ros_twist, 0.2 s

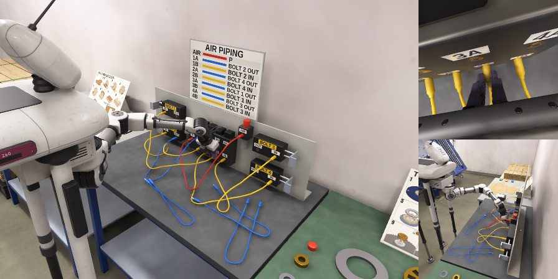R 895 -20 927, 47 -1 -88, -1 -100 0, 12. Base. Camera -150 -853 1705, 69 57 -46, 65 -76 4

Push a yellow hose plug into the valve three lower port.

twist: {linear: {x: 0.000, y: 0.000, z: 0.000}, angular: {x: 0.01, y: -0.01, z: 0.00}}
gripper: {position: 0.023}
cmd_vel: {linear: {x: 0.000, y: 0.000}, angular: {z: 0.00}}
